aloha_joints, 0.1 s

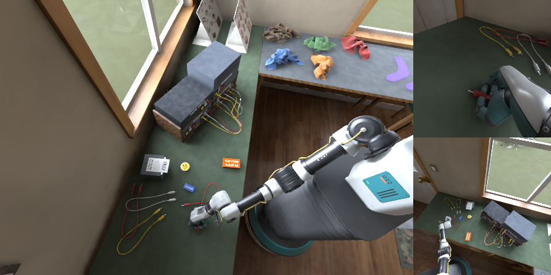R joints 38 -3 43 6 -34 32, 675 -155 -4, 21 46 -87, 91 -41 0, 0, tips 18 35 106, 19 56 107, 7 44 67, -9 40 59, -21 39 54. Torso joints 366. Base. Camera 688 -100 1054, -22 -43 -88, -92 40 3
[0.667, -0.055, 0.751, 0.107, -0.591, 0.555, 0.00, 0.018, 0.035, 0.106, 0.019, 0.056, 0.107, 0.007, 0.044, 0.067, -0.009, 0.040, 0.059, -0.021, 0.039, 0.054, 0.366, 0.000, 0.000, 0.000]

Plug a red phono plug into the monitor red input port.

[0.652, -0.050, 0.802, 0.122, -0.622, 0.557, 0.00, 0.019, 0.043, 0.102, 0.020, 0.048, 0.103, 0.007, 0.043, 0.064, -0.009, 0.041, 0.058, -0.021, 0.040, 0.052, 0.366, 0.000, 0.000, 0.000]
